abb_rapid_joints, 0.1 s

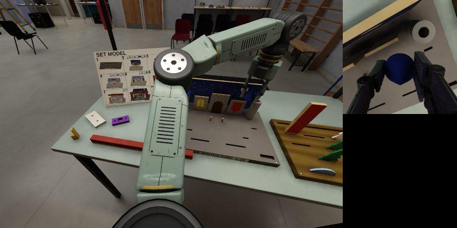R joints 11 116 87 71 66 101 -32, 599 -443 145, -1 1 -100, -79 -61 0, 40. Torso joints 608. Base. Camera 236 -19 468, 71 -17 -69, -23 -97 0
MoveAbsJ [11.4,115.6,87.1,70.6,66.2,101.2,-32.4], vmax, fine, tool0;
g_MoveTo 40.0;
Set_torso [607.9];
Set_base [0.0,0.0,0.0];

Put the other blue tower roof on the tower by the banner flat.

MoveAbsJ [20.3,114.5,90.0,60.2,68.6,102.2,-28.6], vmax, fine, tool0;
g_MoveTo 30.5;
Set_base [0.0,-0.1,0.0];
